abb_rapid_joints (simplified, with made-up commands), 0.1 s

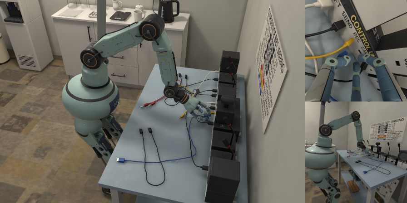R joints 3 46 115 -4 -43 61, 610 -20 51, 82 0 -58, 29 -86 41, 11, tips 0 -14 146, 11 7 147, -12 7 146. Torso joints 286. Base. Camera 596 -1158 1027, -20 76 -62, 97 25 0
MoveAbsJ [2.6,45.8,115.5,-3.5,-43.4,61.1], v10, fine, tool0;
g_MoveTo 11.2;
Set_thumb [0.0,-14.0,146.5];
Set_index [11.4,6.9,146.7];
Set_middle [-11.6,7.0,146.5];
Set_torso [285.5];
Set_base [0.0,0.0,0.0];

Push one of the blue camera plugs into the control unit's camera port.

MoveAbsJ [2.6,46.0,114.4,-3.6,-42.6,61.1], v50, fine, tool0;
g_MoveTo 12.0;
Set_thumb [0.0,-14.4,147.1];
Set_index [11.8,7.2,146.9];
Set_middle [-11.9,7.3,146.7];
